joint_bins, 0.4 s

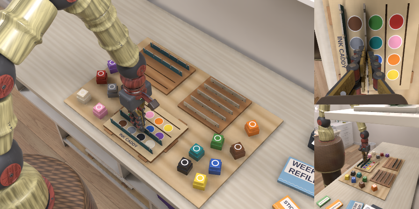R joints 27 18 40 103 4 18 -88, 445 -200 875, 2 2 -100, 84 -54 1, 2. Torso joints 309. Base. Camera -449 -526 2109, 61 18 -77, 20 -98 -7

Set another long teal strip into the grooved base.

125 130 128 127 118 126 140 0 128 128 128 128
